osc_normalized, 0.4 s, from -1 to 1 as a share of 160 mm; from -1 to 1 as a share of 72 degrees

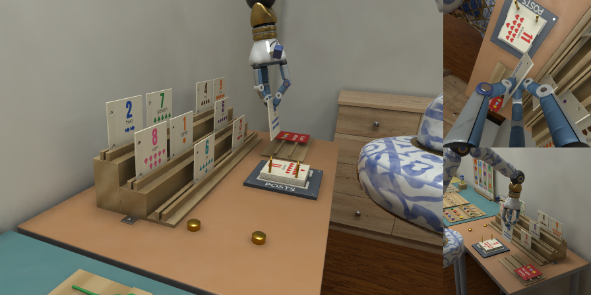R 448 -87 168, -20 0 -98, 98 0 -20, 0, tips 0 -10 147, 5 4 147, -7 4 146. Base. Camera 277 701 301, 34 -89 -31, -93 -37 5

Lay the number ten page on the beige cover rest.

[-0.166, -0.504, -0.220, -0.001, 0.080, 0.002, 1.00, 0.000, 0.000, 0.000, 0.000, 0.000, 0.000, 0.000, 0.000, 0.000, 0.000, 0.000, 0.000]
